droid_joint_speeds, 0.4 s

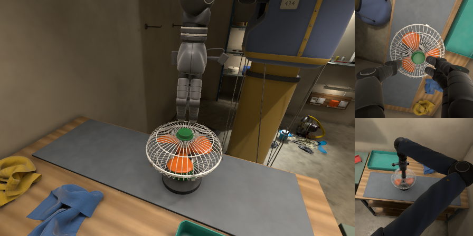R joints 106 44 -115 106 -72 6 134, 754 -273 272, 2 2 -100, 95 30 2, 58, tips 0 -40 176, 15 40 178, -15 40 178. Torso joints 862. Base. Camera 1147 -139 490, -79 -34 -51, -41 91 4

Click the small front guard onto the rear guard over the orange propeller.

[0.23, 0.10, -0.11, 0.32, 0.01, 0.06, 0.19, 0.58, 0.000, -0.002, 0.002, 0.000, 0.000, 0.000, 0.000, 0.000, 0.000, 0.000, 0.000, 0.000, 0.000]
